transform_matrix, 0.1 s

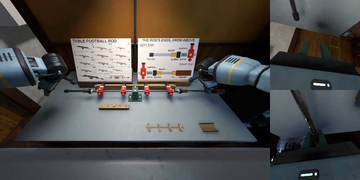R 536 -500 977, -9 -49 -87, 99 -1 -10, 22. L 452 467 1069, 0 64 -77, -100 0 0, 36. Base. Head 0 46. Camera 113 0 1429, 69 0 -72, 0 -100 0
right matrix: -0.044 0.995 -0.093 0.536 0.874 -0.006 -0.486 -0.500 -0.484 -0.103 -0.869 0.977; gripper: 0.022
left matrix: 0.002 -1.000 0.005 0.452 -0.769 0.002 0.640 0.467 -0.640 -0.005 -0.769 1.069; gripper: 0.036
base: 0.000 0.000 0.000
head: -0.001 0.807

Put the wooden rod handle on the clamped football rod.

right matrix: -0.045 0.995 -0.094 0.537 0.873 -0.007 -0.487 -0.492 -0.485 -0.104 -0.868 0.978; gripper: 0.000
left matrix: 0.002 -1.000 0.005 0.451 -0.769 0.002 0.639 0.468 -0.639 -0.005 -0.769 1.069
